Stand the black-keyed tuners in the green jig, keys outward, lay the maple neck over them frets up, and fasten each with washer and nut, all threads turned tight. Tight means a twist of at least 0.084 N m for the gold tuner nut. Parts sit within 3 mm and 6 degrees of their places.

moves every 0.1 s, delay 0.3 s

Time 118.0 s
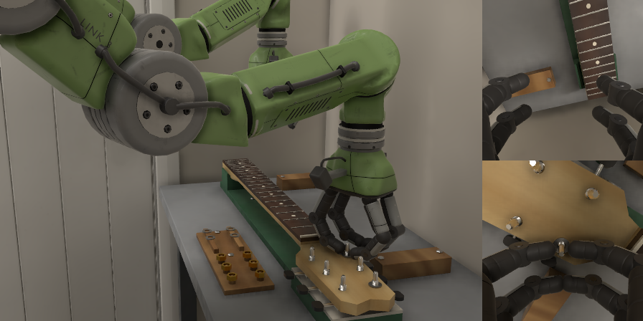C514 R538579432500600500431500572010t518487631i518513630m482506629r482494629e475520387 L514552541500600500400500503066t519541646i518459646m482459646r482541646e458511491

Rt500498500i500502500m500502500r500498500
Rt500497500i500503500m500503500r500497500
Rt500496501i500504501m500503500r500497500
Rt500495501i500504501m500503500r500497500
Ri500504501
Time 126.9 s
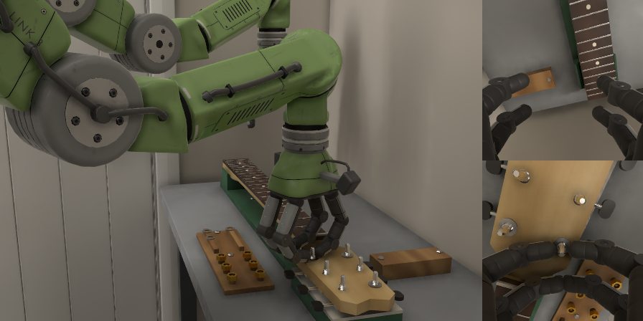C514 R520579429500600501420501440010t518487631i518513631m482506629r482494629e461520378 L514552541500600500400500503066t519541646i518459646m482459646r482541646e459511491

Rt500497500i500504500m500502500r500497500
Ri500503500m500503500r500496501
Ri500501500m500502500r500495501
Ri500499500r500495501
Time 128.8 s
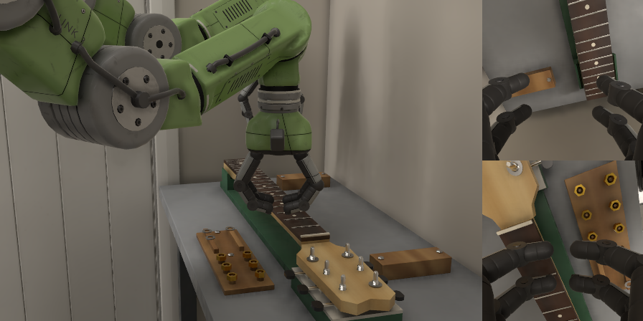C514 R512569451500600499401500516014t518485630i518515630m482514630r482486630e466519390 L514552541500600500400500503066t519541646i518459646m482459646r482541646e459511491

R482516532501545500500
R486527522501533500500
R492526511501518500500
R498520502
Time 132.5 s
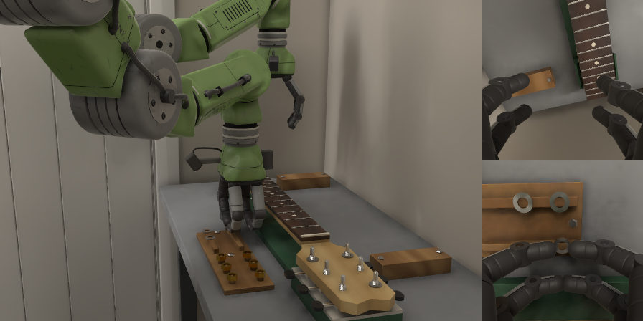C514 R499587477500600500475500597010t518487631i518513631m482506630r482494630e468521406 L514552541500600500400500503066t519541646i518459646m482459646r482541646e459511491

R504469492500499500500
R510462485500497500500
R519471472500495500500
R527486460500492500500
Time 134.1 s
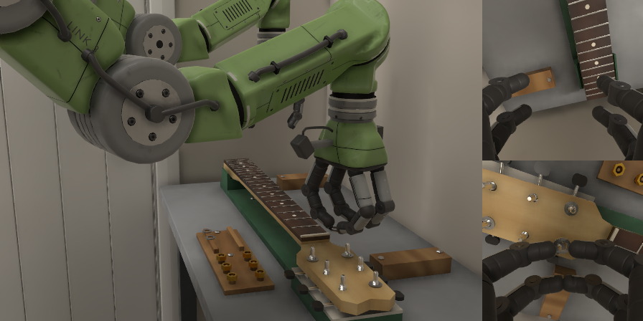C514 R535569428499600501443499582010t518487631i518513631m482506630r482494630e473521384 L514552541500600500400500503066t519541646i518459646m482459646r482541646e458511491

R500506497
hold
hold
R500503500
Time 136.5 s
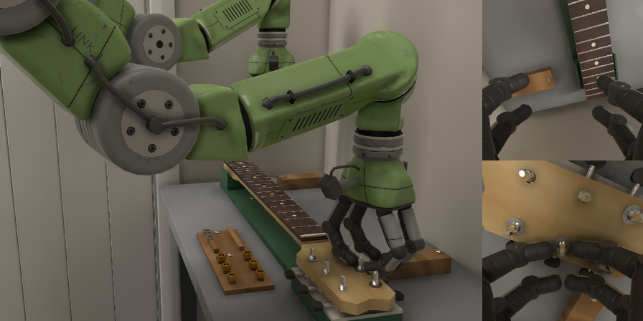C514 R541579421500600500439500579016t518484630i518516630m482510630r482491630e474523382 L514552541500600500400500503066t519541646i518459646m482459646r482541646e458511491

Rt500501500
Rt500503500
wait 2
R499497499t500501500i500499500m500499500
R499493499
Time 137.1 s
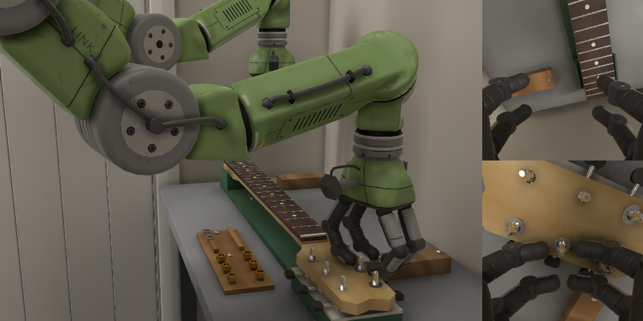C514 R541579421500600500439500579019t518482630i518518631m482512630r482490630e474523382 L514552541500600500400500503066t519541646i518459646m482459646r482541646e458511491

R498487501i500498500m500502500r500497500
R494481505500501500500t500501500i500497500m500503500r500496500
R482480516500504500500i500498500
R469483528500507500500
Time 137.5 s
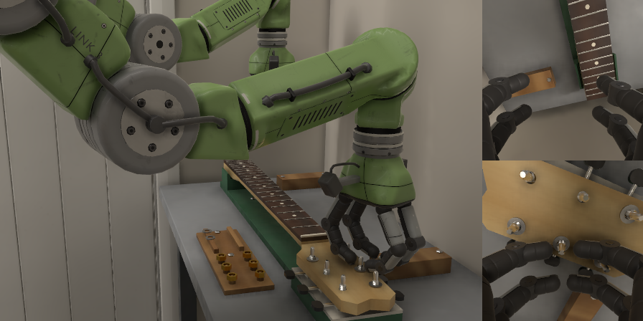C514 R541578421500600500439500579017t518484630i518517631m482511630r482490630e474523382 L514552541500600500400500503066t519541646i518459646m482459646r482541646e458511491

R461490535500509500500m500501501
R458496538501510500500
R458499539501510500500
R458500539500509501500
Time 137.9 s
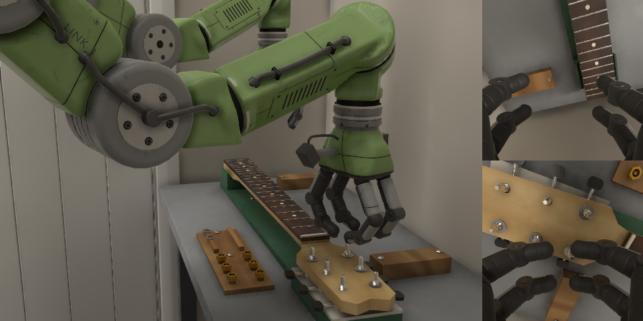C514 R533570428500600500444500583014t518485630i518515631m482514630r482486630e471522384 L514552541500600500400500503066t519541646i518459646m482459646r482541646e458511491

R458500539501509501500
R458501538501510501500
R458502538501510501500
R459507536501509500500
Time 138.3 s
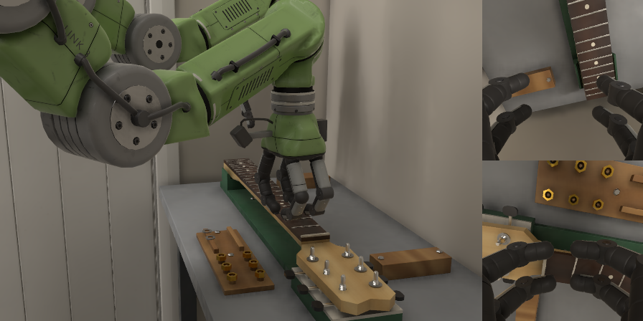C514 R517569443501600500455501590014t518485630i518515631m482514631r482486630e466523387 L514552541500600500400500503066t519541646i518459646m482459646r482541646e459511491

R469517527501507500500
R480527517501505501500
R491526508
R498518501
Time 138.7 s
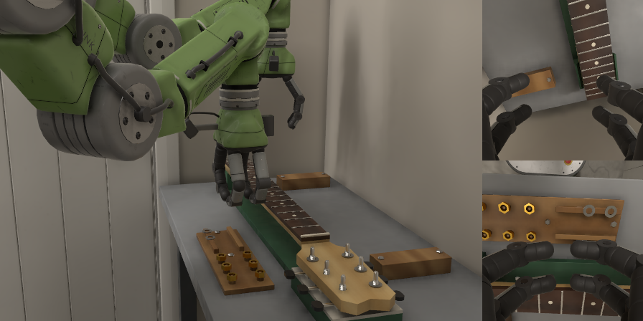C514 R497571462501600499471501596014t518485630i518515631m482514631r482486630e463523394 L514552541500600500400500503066t519541646i518459646m482459646r482541646e459511491

R500509499
hold
hold
hold
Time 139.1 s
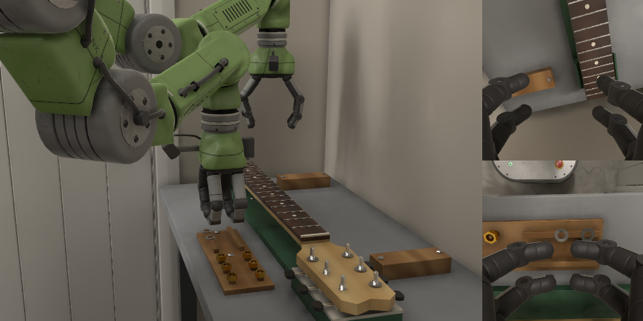C514 R491581467500600500475500597014t518485630i518515631m482514631r482486630e462525396 L514552541500600500400500503066t519541646i518459646m482459646r482541646e459511491

R500505499
R500510498
R500511498
R500510499
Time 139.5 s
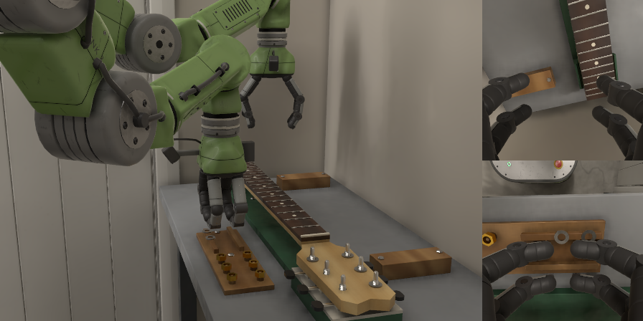C514 R491582467500600500475500597014t518485630i518515631m482514631r482486630e462525396 L514552541500600500400500503066t519541646i518459646m482459646r482541646e459511491

R499508499
R499505499
hold
Rm500501500
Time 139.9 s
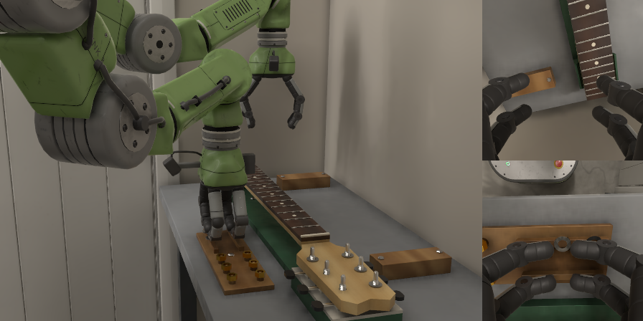C514 R491587467500600500475500597014t518485630i518515631m482514631r482486630e462526396 L514552541500600500400500503066t519541646i518459646m482459646r482541646e459511491

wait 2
Rt500505500i500495500m500496500r500504500
hold
Rr500504500
Rt500499500i500501500m500495501r500504501
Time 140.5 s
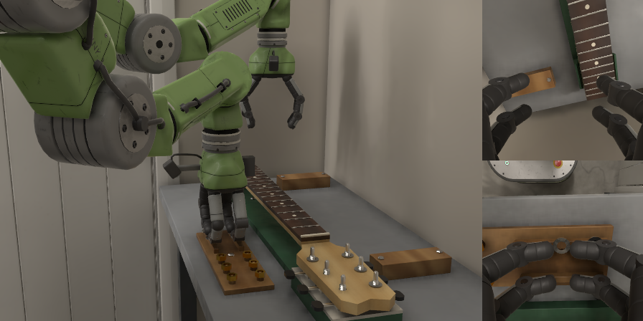C514 R491588467500600500475500597013t518485630i518514630m482514630r482486630e462526395 L514552541500600500400500503066t519541646i518459646m482459646r482541646e459511491

Rr500504501
Ri500500499m500495500r500505500
Rt500501500i500499500m500499500r500501500
Rt500503499i500495498m500497498r500503498
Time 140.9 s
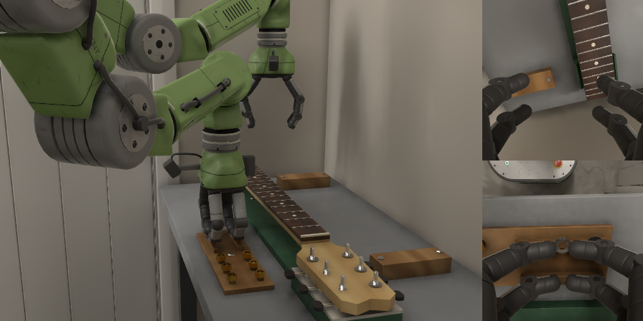C514 R491587467500600500475500597010t518487631i518513631m482509631r482490631e462526396 L514552541500600500400500503066t519541646i518459646m482459646r482541646e459511491

Rt500505498i500494497m500495497r500504497
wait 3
R499499498
R499497498
R499494499
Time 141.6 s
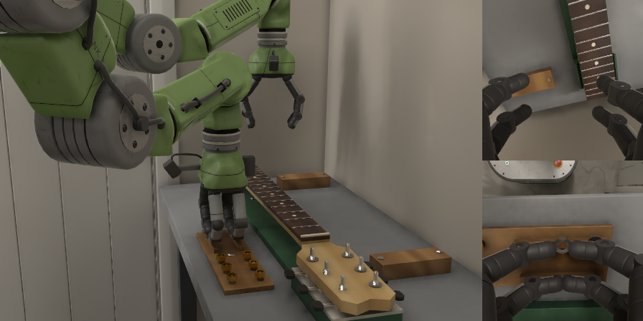C514 R491587467500600500475500597010t518487630i518513630m482506630r482493630e462526396 L514552541500600500400500503066t519541646i518459646m482459646r482541646e459511491

R499490499
R499484499
R500478498
R505468491500504500500
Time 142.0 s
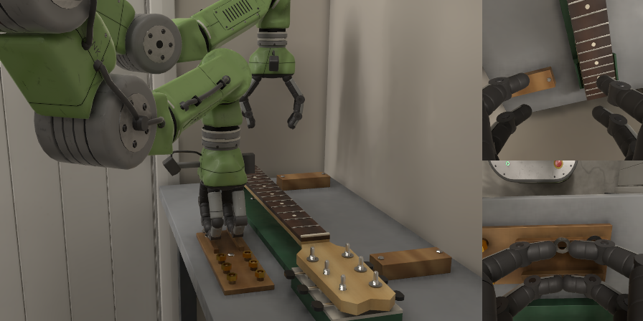C514 R491586467500600500475500597010t518487631i518513630m482506630r482493630e462526395 L514552541500600500400500503066t519541646i518459646m482459646r482541646e459511491

R511462481499509500500
R520472466499517500500e501494484 Le501501501
R528487453500523500500
R532496447500526500500
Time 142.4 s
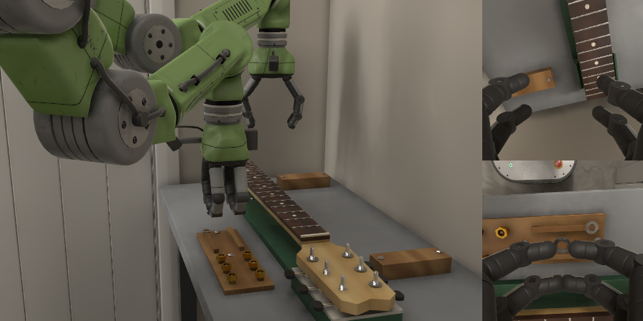C514 R493574465500600501479499598010t518487631i518513630m482506630r482493630e462525395 L514552541500600500400500503066t519541646i518459646m482459646r482541646e459511491

R532499445499527500500
R531500445499527500500
R531500446499527500500
R531500447499527499500
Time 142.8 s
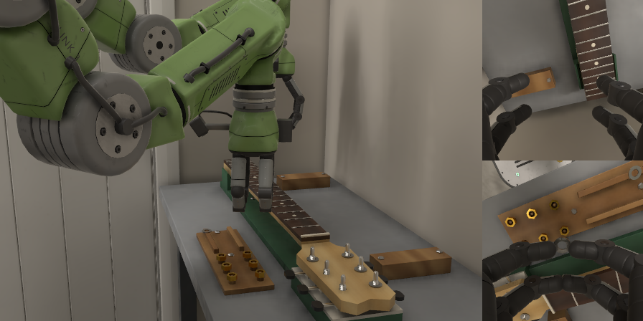C514 R506569445500600501513499599010t518487631i518513630m482506630r482493630e462525385 L514552540500600500400500503066t519541646i518459646m482459646r482541646e459511491

R530501447499527499500
R528502449499525500500
R526502453499523500500
R521505462498519500500
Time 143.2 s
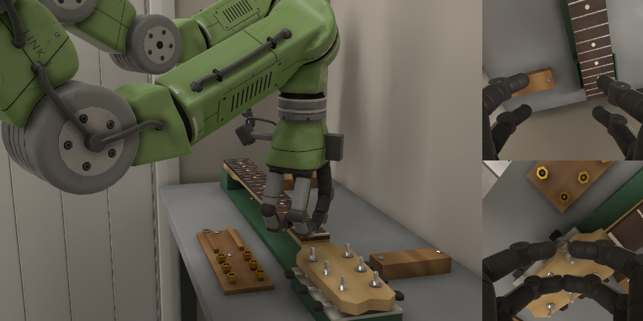C514 R519568422500600501551499586010t518487631i518513630m482506630r482493630e460526377 L514552541500600500400500503066t519541646i518459646m482459646r482541646e459511492

R515508471498515500500
R509510482499509499500
R503509492500504499500
R500505497
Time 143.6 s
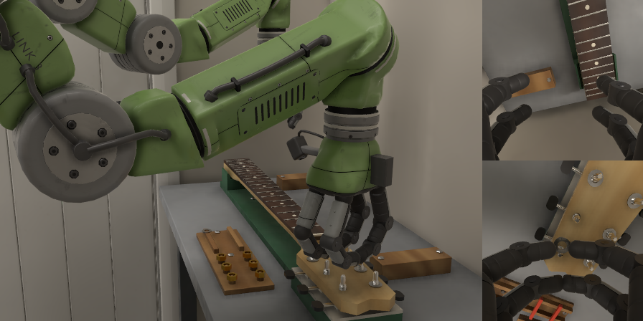C514 R530570404499600500576500565010t518487631i518513630m482506630r482493630e462527374 L514552540500600500400500503066t519541646i518459646m482459646r482541646e459511492

hold
hold
R500504499
R500508498
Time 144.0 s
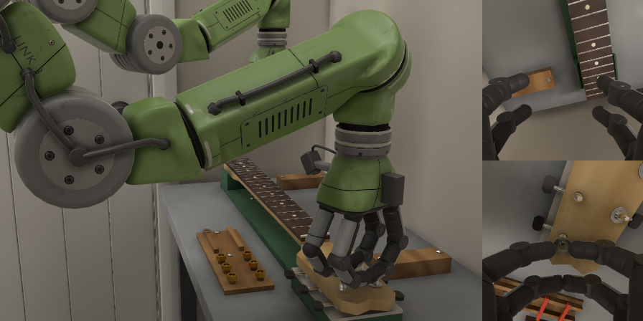C514 R532573401500600500579500561010t518487631i518513630m482506630r482493630e462528373 L514552541500600500400500503066t519541646i518459646m482459646r482541646e459511491

R500510499
R500510499
R499508499
R499505499
